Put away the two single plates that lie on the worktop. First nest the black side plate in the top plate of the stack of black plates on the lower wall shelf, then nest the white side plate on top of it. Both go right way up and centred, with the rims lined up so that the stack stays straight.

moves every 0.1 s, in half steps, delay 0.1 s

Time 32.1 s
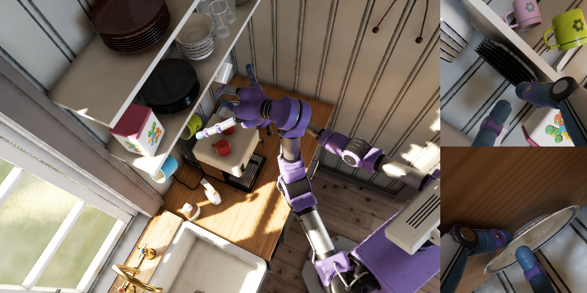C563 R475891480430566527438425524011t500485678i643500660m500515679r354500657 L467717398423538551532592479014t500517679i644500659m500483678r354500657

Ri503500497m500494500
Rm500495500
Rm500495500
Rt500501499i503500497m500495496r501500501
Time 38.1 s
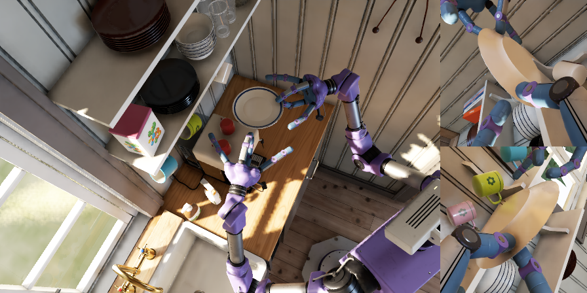C563 R515761421405490471510401503000t500490675i616500677m500507678r384500677 L487762385526491596502600509015t500517679i644500659m500483678r354500657

L501482520482498505500
L504486526486498504500
L507494533490500501500
L509500533494500501500
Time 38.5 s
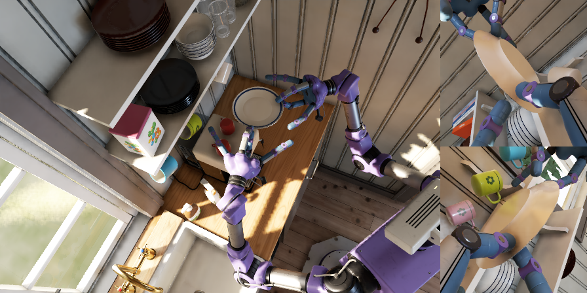C563 R515762421405488471511401503000t500490675i616500677m500507678r384500677 L488759391526503596500600497015t500517679i644500659m500483678r354500657

Rt499513492m501468474 L508502529
L507502519
hold
R500498500
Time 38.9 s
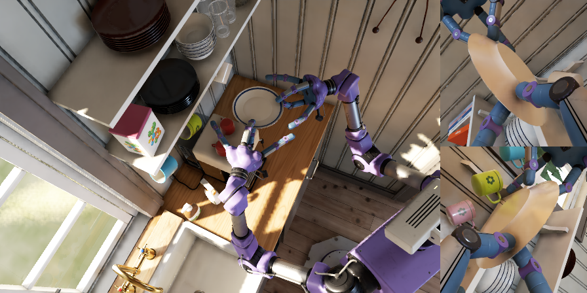C563 R515762421405488471511401503000t500489675i616500677m500507678r384500677 L489760395526504596499600496015t500517679i644500659m500483678r354500657

hold
Lt500496500i502500498m500504500
hold
Lt500496500m500505500
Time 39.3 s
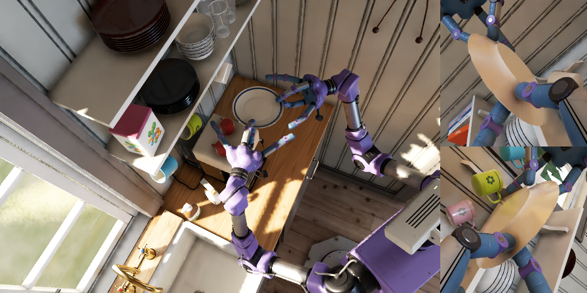C563 R515762421405489471511401503000t500489675i616500677m500507678r384500677 L489760395526504596499600496012t500515679i644500659m500484679r354500657

Lt500495500i502500498m500505500
Lm500505500
Lt500497500m500505500
L500500500t500496497m500506496r501500501
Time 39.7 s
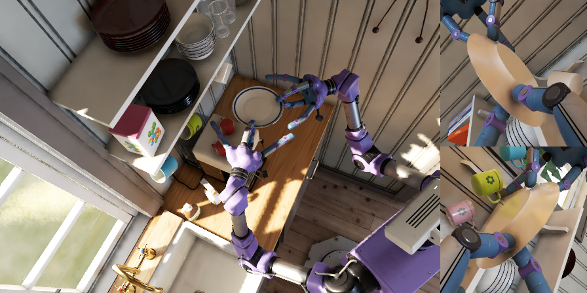C563 R515761421405488471511401503000t500490675i616500677m500507678r384500677 L489760395526504596499600496003t500511679i643500660m500488680r354500657

Lt500488492i499500500m500519487r505500505
Lt500480486i496500503m500529478r508500506
R500498500500500500500 Lt500478485i493500506m499531476r508500506
Li494500505m499530477r508500506
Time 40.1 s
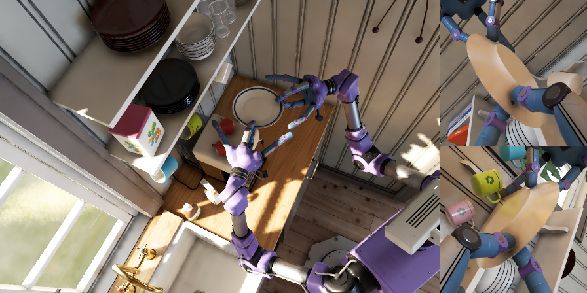C563 R515761421405488471511401503000t500489675i616500677m500507678r384500677 L489760395526504596499600496000t500509677i637500665m501490678r360500662

Lt500481487i495500503m498530477r508500506
Rm502468473 Li495500503r508500505
Li497500502r508500505
Lr508500505
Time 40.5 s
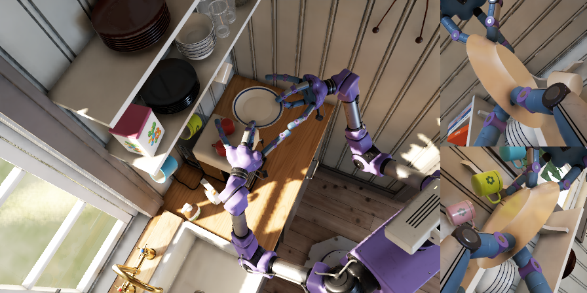C563 R515761421405489471511401503000t500489675i616500677m500507678r384500677 L489760395526504596499600496000t500509677i626500673m501490678r370500669

R502502500500500500500t499510494m501475481 Lr508500505
Rt500503498m501491494 Lr509500505
Rt500499500m500501500 Li503500498r508500504
Rt500497500m500503500
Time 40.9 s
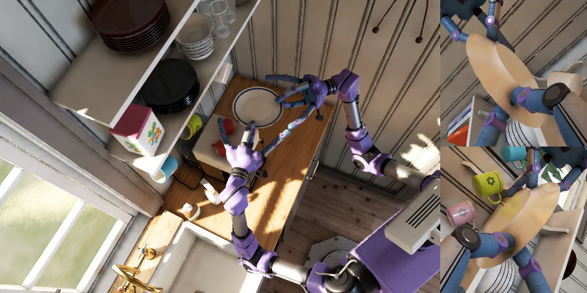C563 R515762421405489471510401503000t500489676i616500677m500508678r384500677 L489760395526504596499600496000t500509677i627500673m501490678r379500674

Rt500497500m500503499 Lr505500502
hold
Rt500499500
hold
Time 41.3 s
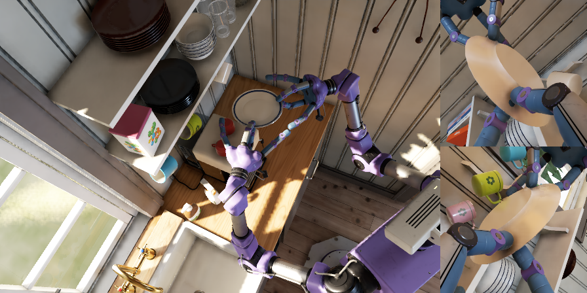C563 R515762421405489471511401503006t500486676i616500677m500511677r384500677 L489760395526504596499600496000t500508677i627500673m500490678r384500677

Ri502500499m500501500r498500499
Rt500500501i515500492m500505501r485500492 Lt500482488m499532476
Rt500499502i517500491r483500491
Rt500498502i517500490m500505501r483500490
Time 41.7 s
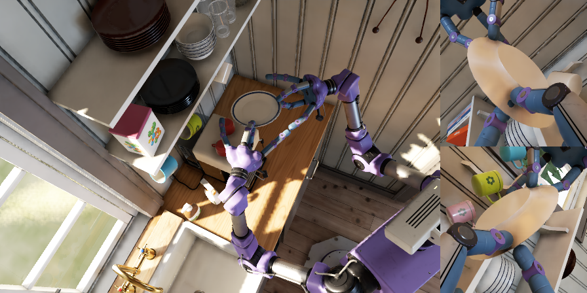C563 R515762421405489471511401503009t500485676i623500673m500513678r377500673 L489760395526505596499600496000t500508677i627500673m500490678r384500677

Ri514500490r486500491
R502500502i510500492r490500492
R521504507i509500493r492500493
R542508512t500499501i506500495r494500495 Lm500533475
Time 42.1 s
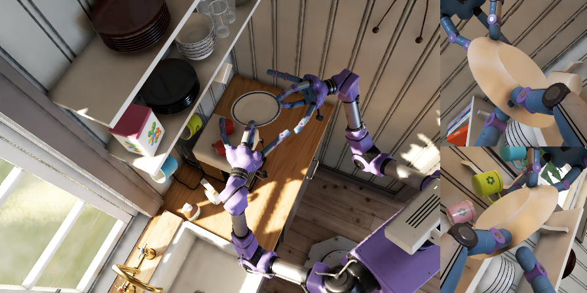C563 R516762422405489471511401503014t500484678i639500662m500517678r361500663 L489760395526504596499600496000t500508677i627500673m500490678r384500677

R561516519502500498500i505500497r495500496
R570524522501500496500i503500498
R570530522503500493500r499500499
R563532519503498493500r499500499 L502496500502498500500
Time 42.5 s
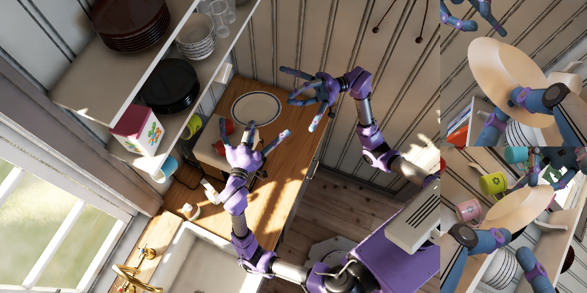C563 R529766426405491471508400503015t500483679i646500658m500517678r355500658 L489760395526504596499600496000t500508677i627500673m500490678r384500677

R549530515501498494500 L504476501502492500500
R536524513501500496500 L508450501502484500500
R521514507502500498500 L510426501502476500500
L512412500500472500500t500483489m500534474
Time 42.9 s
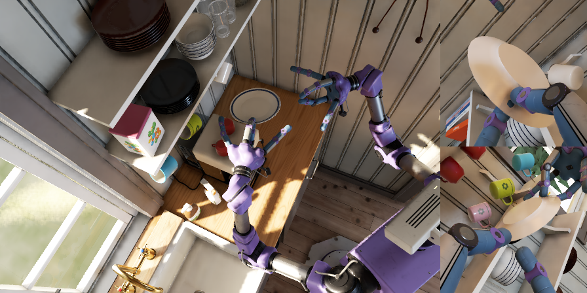C563 R539772429404495472504400501015t500483679i646500658m500517678r354500658 L489753395518504598499600496000t500508677i627500672m500489679r384500677

L512404502500468500500
L510400502500466500500
L507400503500466500500
L503402504500466500500
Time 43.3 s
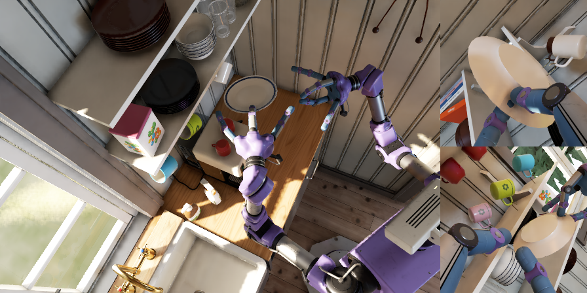C563 R539772429404496471504400501015t500483679i646500658m500517678r354500658 L491733396496506600500600494000t500508677i627500672m500489679r385500677

L499406508498466500500
L495406509498466500500
L490408512500466500500
L484410514500466500500
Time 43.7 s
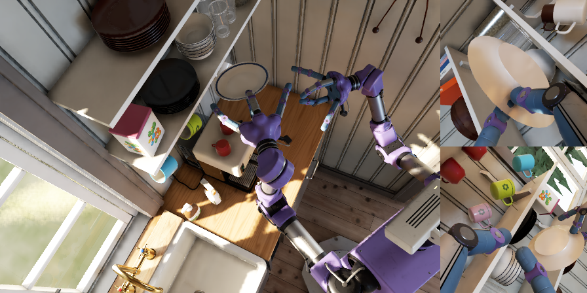C563 R539772429404496471504400501015t500483679i646500658m500517678r354500658 L489713397473508596502600492000t500508677i627500672m500489679r385500677

L480418517500468500500
L478428517500472500500
L478442515502478502500
L482458513502482502500m500534473
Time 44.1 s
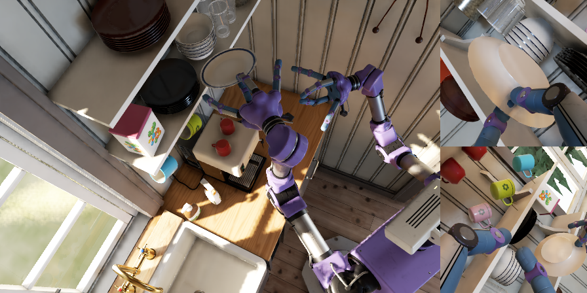C563 R539772429404496471504400501015t500483679i646500658m500517678r354500658 L484697401454511588505599490000t500508677i627500672m500489679r385500677

L489476508
hold
hold
hold
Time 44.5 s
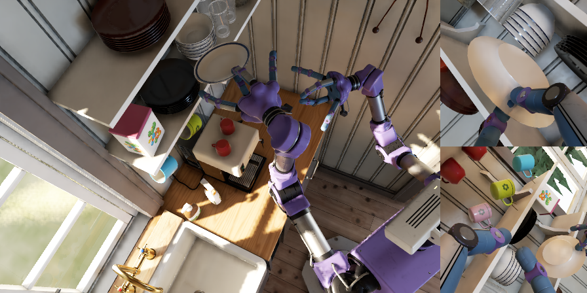C563 R539772429404496471504400501015t500483679i646500658m500517678r354500658 L482693402449511585505599491000t500508677i627500672m500489678r385500677

L474508502505490503500t500484490
L446518504507480507500
L421528510509472509500m501535472
L410530509511466508500
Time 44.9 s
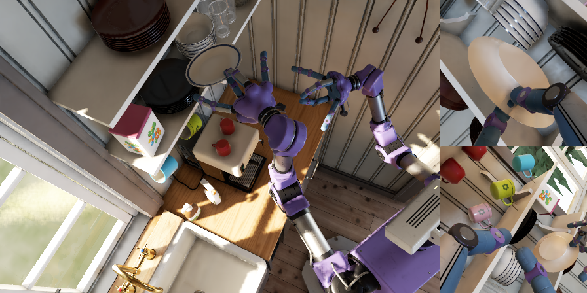C563 R539772429404496471504400501015t500483679i646500658m500517678r354500658 L474696403441507581504600494000t500508677i627500672m500490678r385500677

L406532510512464510500
L409532513512464510500
L418530520509468509500
L433526528505474507500
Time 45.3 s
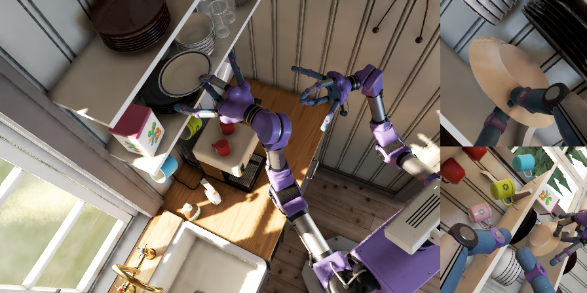C563 R539772429404496471504400501015t500483679i646500658m500517678r354500658 L454702405423499564499600501000t500508677i627500672m500490678r385500677

L444522534505478505500
L449520538503480504500
L455520539502482502500
L463520536500486500500
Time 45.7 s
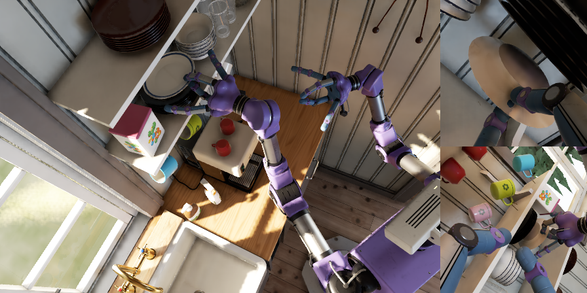C563 R539772429404496471504400501015t500483679i646500658m500517678r354500658 L441707412414497551497600501000t500508677i627500672m500490678r385500677

L475522524497490496500
L489520510497494492500
L498516502496498488500
L500512502494500487500
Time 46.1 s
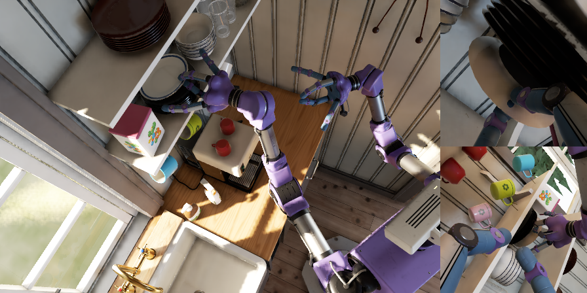C563 R539772429404496471504400501015t500483679i646500658m500517678r354500658 L436712416411502545502600499000t500508677i627500672m500490678r385500677

L500506500491502481500
L500500500486502476500
L500496500486500474500
L500496500486500474500
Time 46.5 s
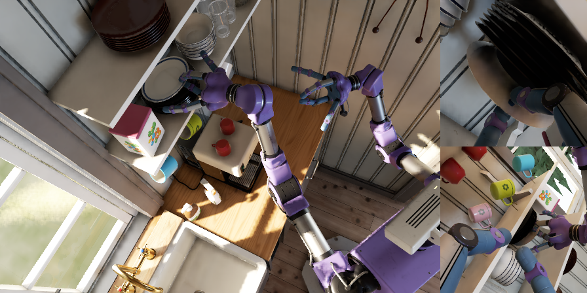C563 R539772429404496471504400501015t500483679i646500658m500517678r354500658 L436714416413520545517598491000t500508677i627500672m500491678r385500677

L500496500486500474500
L500494500488500475500
L500494500489502479500
L500496498491502483500
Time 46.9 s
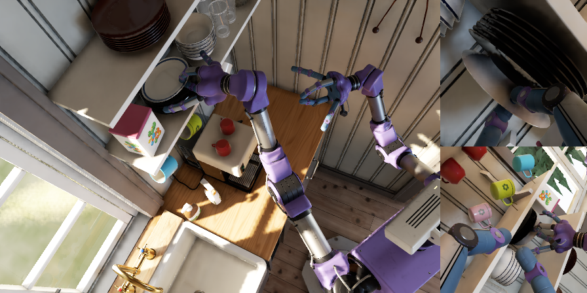C563 R539772429404496471504400501015t500483679i646500658m500517678r354500658 L437714416418540541535592482000t500509678i627500672m500492677r385500677

hold
L500498500499500496500
Lm501531475
hold
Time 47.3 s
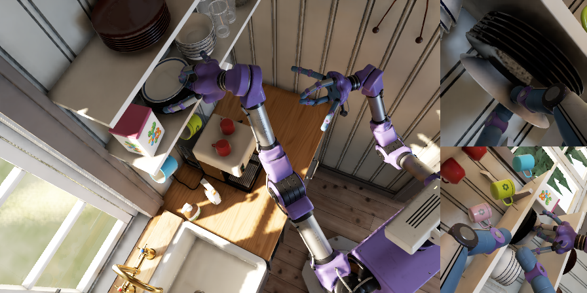C563 R539772429404496471504400501015t500483679i646500658m500517678r354500658 L436714416421546540541589479000t500509678i627500672m500493677r385500677

L500502500t500487492i502500499m501524482
Lt500495498i501500500m500509495
Lt500501500m500499500
Lt500503500m500497500
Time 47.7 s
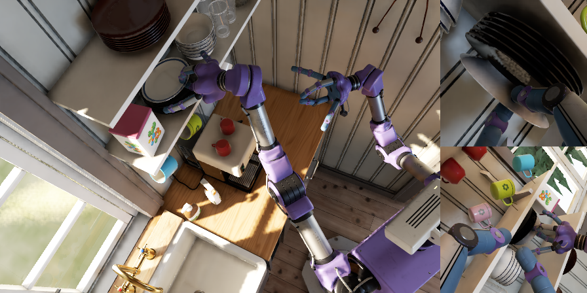C563 R539772429404496471504400501015t500483679i646500658m500517678r354500658 L437714416421546540541589479000t500510679i628500672m500492677r385500677

Lt500505499i499500500m500495499
hold
Lm500497500
hold
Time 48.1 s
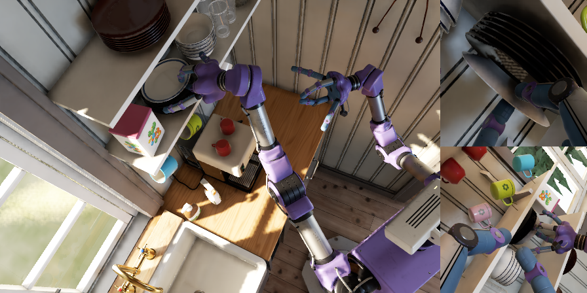C563 R539772429404496471504400501015t500483679i646500658m500517678r354500658 L436714416421546540541589479009t500517679i622500675m500488676r385500677

hold
L502500500t500498499
L504500497
L506500497t500497498
